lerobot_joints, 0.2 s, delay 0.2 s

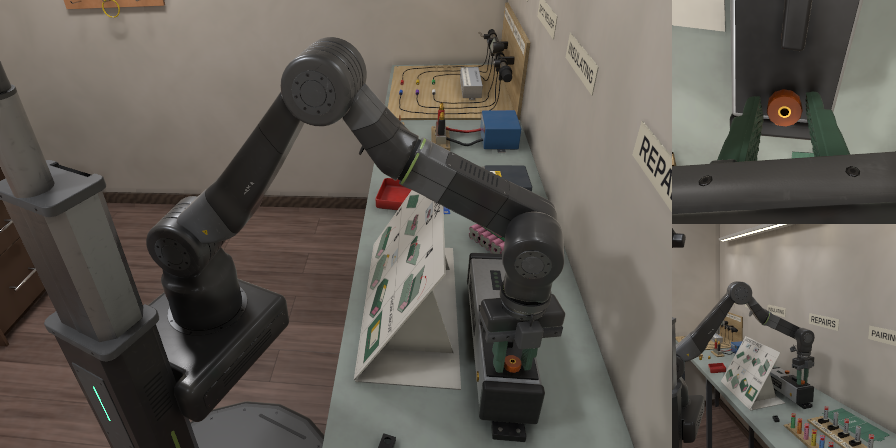R joints 77 50 65 0 65 -111, 131 -604 117, 0 0 -100, 56 -83 0, 34. Torso joints 443. Base. Camera -488 -692 787, 70 45 -56, 51 -86 -6
{"j1.pos": 77.1, "j2.pos": 50.0, "j3.pos": 64.8, "j4.pos": 0.1, "j5.pos": 65.3, "j6.pos": -111.0, "grip.pos": 31, "t1.pos": 443.2, "forward.pos": 0.0, "left.pos": 0.0, "turn_left.pos": 0.0}

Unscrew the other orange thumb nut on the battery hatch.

{"j1.pos": 77.1, "j2.pos": 50.0, "j3.pos": 65.0, "j4.pos": -0.1, "j5.pos": 65.0, "j6.pos": -54.8, "grip.pos": 31, "t1.pos": 443.1, "forward.pos": 0.1, "left.pos": 0.0, "turn_left.pos": 0.0}
